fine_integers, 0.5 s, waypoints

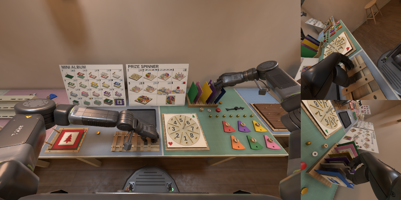R 596 -459 162, 49 3 -87, -1 100 3, 8, tips 15 36 124, 24 58 126, 6 58 125, -10 40 66, -21 39 60. L 293 4 20, -1 0 -100, -1 100 0, 26, tips 15 -26 125, 23 -67 125, 6 -68 125, -10 -40 66, -22 -40 59. Base. Head 0 47. Camera 84 -2 605, 66 0 -75, 0 -100 0
59575,-45925,16176,-11,26248,439,764,1521,3565,12445,2384,5841,12559,642,5816,12546,-967,4008,6617,-2104,3928,5981,29291,404,2019,169,-31307,-42,2648,1469,-2608,12475,2339,-6744,12534,615,-6769,12546,-978,-3979,6584,-2151,-3959,5926,0,0,0,16,8199

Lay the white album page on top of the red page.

59570,-45856,15047,-8,26249,436,773,1518,3575,12444,2337,5906,12603,643,5811,12548,-972,4009,6651,-2055,3934,5930,29329,403,2030,169,-31316,-39,2673,1452,-2613,12476,2336,-6738,12536,612,-6775,12543,-979,-3980,6587,-2138,-3956,5858,-3,12,1,11,8194
